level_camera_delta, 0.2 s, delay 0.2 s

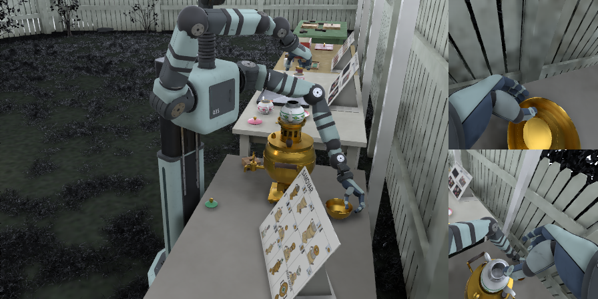R 265 370 1426, -4 91 42, 100 0 8, 43, tips 13 1 104, 13 77 105, 5 37 62, -8 34 56. L 496 891 1305, -34 65 -68, -94 -22 26, 26, tips 13 -20 104, 18 -59 105, 3 -59 105, -10 -59 102. Base. Camera 1611, 0 44 90, 100 0 0

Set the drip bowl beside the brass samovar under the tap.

R500500500500500500501t500500500i500500500m500500500r500500500 L500502499500500500493t500495500i500505500m500505500r500505500 B500500500
